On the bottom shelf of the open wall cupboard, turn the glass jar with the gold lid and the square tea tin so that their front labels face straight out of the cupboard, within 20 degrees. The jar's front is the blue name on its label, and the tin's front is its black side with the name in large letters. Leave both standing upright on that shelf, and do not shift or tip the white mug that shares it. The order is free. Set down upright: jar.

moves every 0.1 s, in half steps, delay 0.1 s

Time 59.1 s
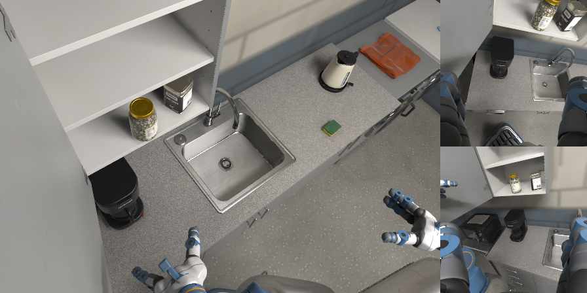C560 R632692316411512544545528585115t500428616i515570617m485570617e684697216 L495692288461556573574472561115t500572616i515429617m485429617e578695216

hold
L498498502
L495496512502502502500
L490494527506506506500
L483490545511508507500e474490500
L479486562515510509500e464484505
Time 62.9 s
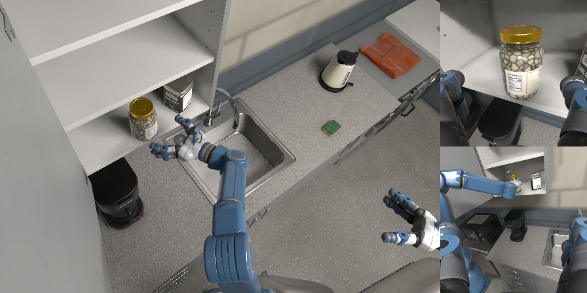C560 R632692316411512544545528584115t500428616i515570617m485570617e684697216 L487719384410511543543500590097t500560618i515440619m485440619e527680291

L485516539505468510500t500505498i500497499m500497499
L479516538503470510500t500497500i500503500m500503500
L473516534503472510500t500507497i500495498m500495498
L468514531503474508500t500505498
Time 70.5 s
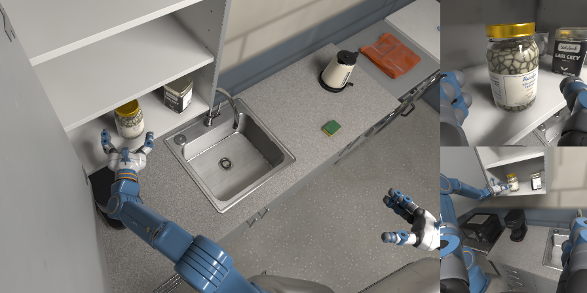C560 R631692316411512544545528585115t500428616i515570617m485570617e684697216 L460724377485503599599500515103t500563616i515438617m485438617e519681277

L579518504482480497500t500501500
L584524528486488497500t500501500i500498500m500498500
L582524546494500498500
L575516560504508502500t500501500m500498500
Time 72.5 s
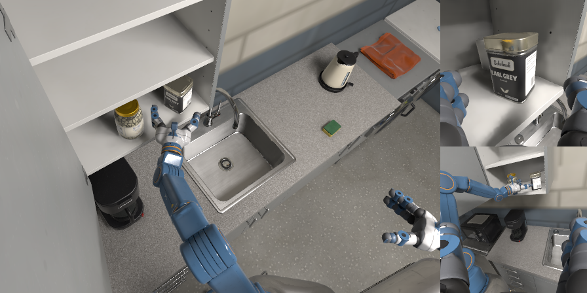C560 R632692316411512544545528585115t500428616i515570617m485570617e684697216 L490726407508500600600500492111t500567616i515434617m485434617e513688294

L494508557500528500500
L502506556500522500500
L510502551500516500500
L511500545500510500500t500496500i500503500m500504500
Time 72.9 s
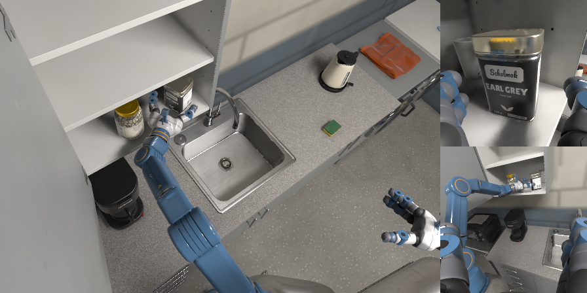C560 R632692316411512544545528584115t500428616i515570617m485570617e684697216 L489727419527500596596500473111t500567616i515434617m485434617e507698305

L511500535t500494500i500505500m500506500
L508500525500502500500i500505500
L505498514t500495500i500505500m500505500
Lt500497501i500503501m500503501
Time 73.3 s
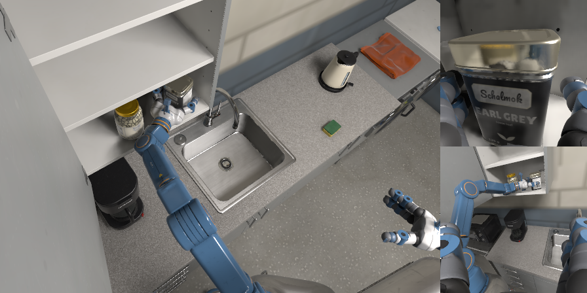C560 R632692316411512544545528585115t500428616i515570617m485570617e684697216 L491727427531500595595500469100t500562616i515439617m485440617e507702310

Lt500490501i500508501m500509501
Lt500497501i500502501m500503501
L500500498t500499500i500501500m500501500
Lt500497499i500504499m500504499
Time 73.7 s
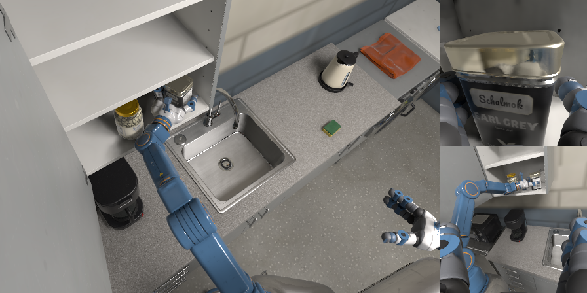C560 R632692316411512544545528585115t500428616i515570617m485570617e684697216 L491727427531500595595500469090t500556617i515443618m485445618e507701310

Lt500491499i500509499m500510499
Lt500490499i500510499m500511499
Lt500489500i500511500m500512500
Lt500499500i500501500m500501500
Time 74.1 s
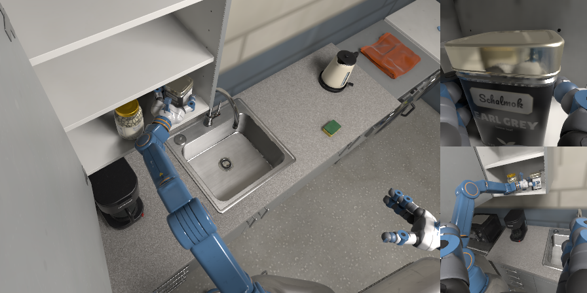C560 R632692316411512544545528585115t500428616i515570617m485570617e684697216 L491727427531500595595500469074t500549616i515452617m485453617e507701310

Lt500495500i500503500m500504500
Lt500489499i500506500m500508500
Lt500485498i500510499m500512499
hold
Lt500484497i500512498m500514498
L500494500500496500500
L500488498500492500500i500512499
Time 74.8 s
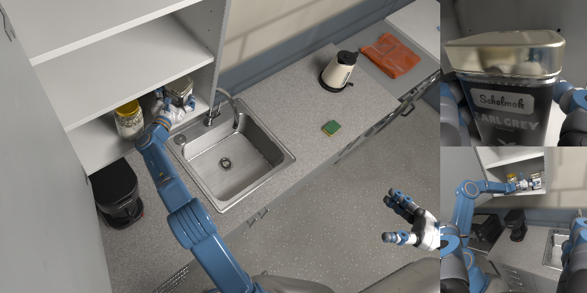C560 R632692316411512544545528585115t500428616i515570617m485570617e684697216 L491727427530501595595500470070t500547616i515454617m485454617e507701310

L500486498502486500500
L500488498502480500500
L502492498502474500500
L502494498500468500500
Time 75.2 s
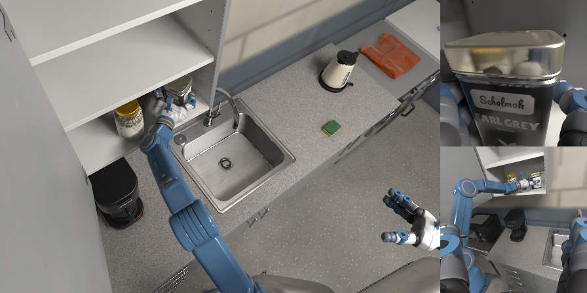C560 R631692316411512544545528585115t500428616i515570617m485570617e684697216 L491726427518500598598500482070t500547616i515454617m484454617e510697307

L502496498500464500500
L502496498500464500500
L500500498500462500500
L500498498500462500500
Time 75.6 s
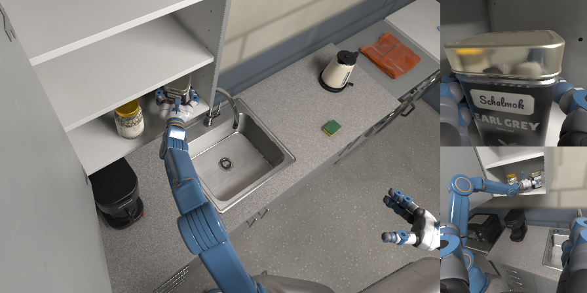C560 R632692316411512544545528585115t500428616i515570617m485570617e684697216 L491725427492500600600500508070t500547616i515454617m484454617e516692305

L500498498500462500500
L500498498500462500500
L498498498500460500500
L498498500500460500500
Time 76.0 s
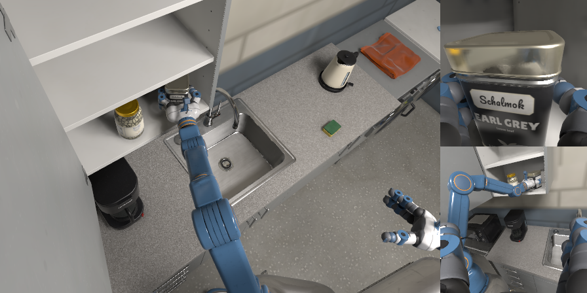C560 R632692316411512544545528584115t500428616i515570617m485570617e684697216 L491725426464500593593500536070t500547616i515454617m484454617e524690308

L498498500500462500500
L498498498500464500500
L498498498500466502500
L500498498502470502500
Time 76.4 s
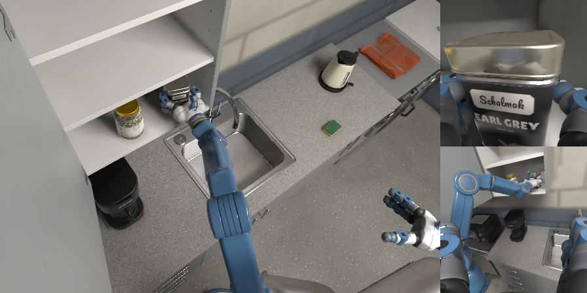C560 R632692316411512544545528584115t500428616i515570617m485570617e684697216 L491726426440501580580500560070t500547616i515454617m484454617e531691315

L500500498502474500500
L500502498500478500500
L500502500500480500500
L500502500500484500500
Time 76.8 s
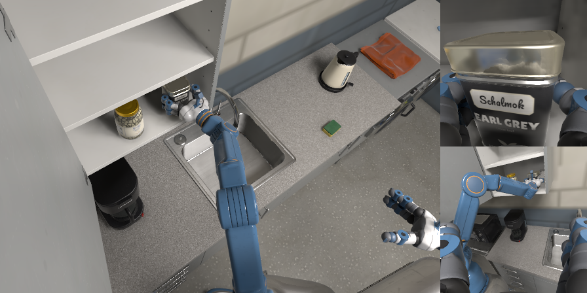C560 R632692316411512544545528584115t500428616i515570617m485570617e684697216 L491726426426500567567500574070t500547616i515454617m484454617e535694320

L500506498500488500500
L500506498
L500504498500498500500
hold
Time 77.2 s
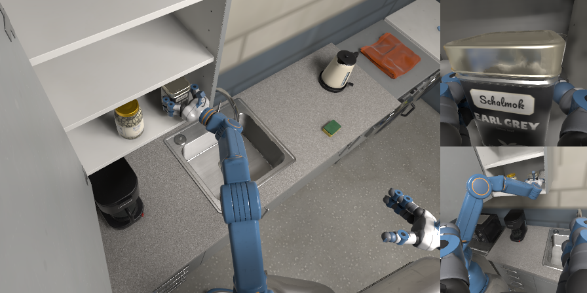C560 R632692316411512544545528585115t500428616i515570617m485570617e684697216 L491727426421500561561500579070t500547616i515454617m485454617e536696323

L500500498
hold
Lt500488498i501509499m501510499
L502502500t500496500i500503500m500504500
Lt500501500i500499500m500499500
L502500500t500501500i500499500
Lt500502500i500498500m500498500
Lt500502500i500498500m500498500
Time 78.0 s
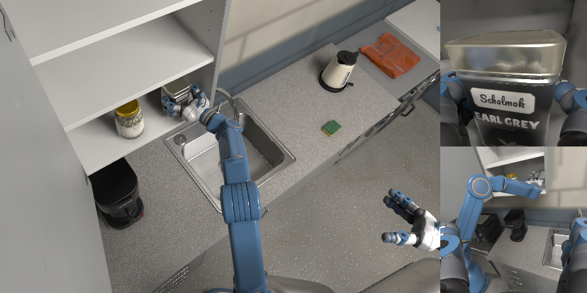C560 R632692316411512544545528585115t500428616i515570617m485570617e684697216 L491728426421500561561500579074t500549616i515452617m485452617e536696323

L502500498t500506500i500494500m500494500
L511500489t500511500i500489500m500489500
L521498480502504500500t500513500i500487500m500487500
L528496472502510500500
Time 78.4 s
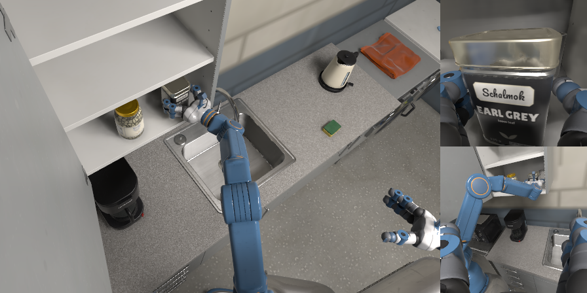C560 R632692316411512544545528585115t500428616i515570617m485570617e684697216 L494728424422500562562500578091t500558616i515444618m485444617e536694321

L533494461500518500500
L531492454500526500500
L522490448498530498500
L515482439494532496500
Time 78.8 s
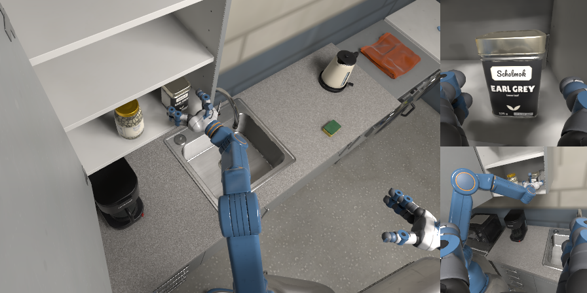C560 R632692316411512544545528585115t500428616i515570617m485570617e684697216 L500726415434501575575500566102t500563616i515438617m485438617e532686308

L513474429491532493500
L508468421487532491500
L506464417485530491500
L504466421483528493500
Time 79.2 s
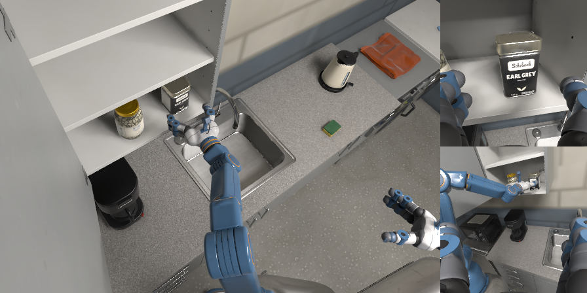C560 R632692316411512544545528585115t500428616i515570617m485570617e684697216 L503720398454511588589500546103t500563616i515438617m485438617e525679281

L503468432485526493500
L502476450490520495500
L504484468492514497500
L503492486
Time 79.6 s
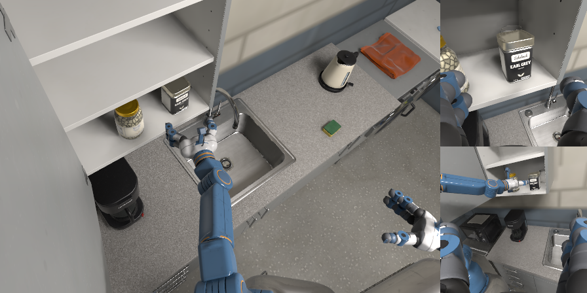C560 R631692316411512544545528585115t500428616i515570617m485570617e684697216 L503714386469520593595500532103t500563616i515438617m485438617e523678262

hold
L500500500500500500500
hold
hold
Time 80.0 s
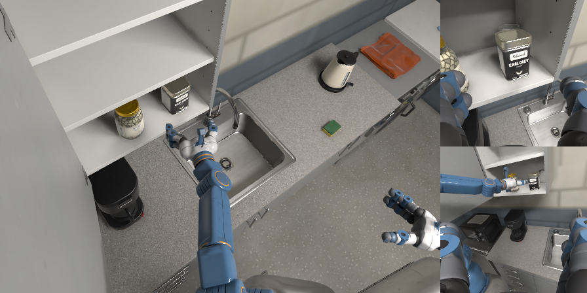C560 R632692316411512544545528585115t500428616i515570617m485570617e684697216 L504714385470521593595500531103t500563616i515438617m485438617e523679261

hold
hold
hold
hold
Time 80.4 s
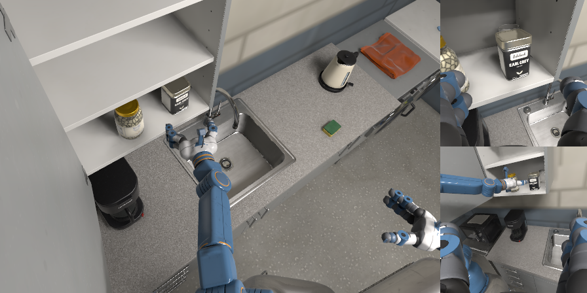C560 R632692316411512544545528585115t500428616i515570617m485570617e684697216 L504714385469521593595500531103t500563616i515438617m485438617e523679261

hold
hold
hold
hold
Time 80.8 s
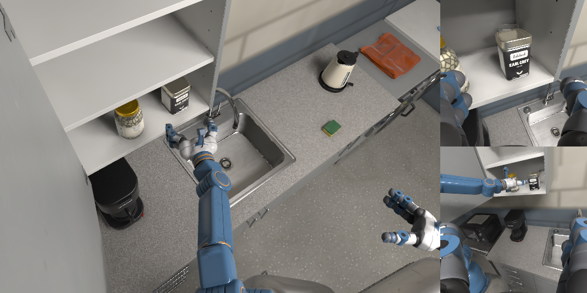C560 R632692316411512544545528585115t500428616i515570617m485570617e684697216 L503714385469521593595500531103t500563616i515438617m485438617e523679261

done
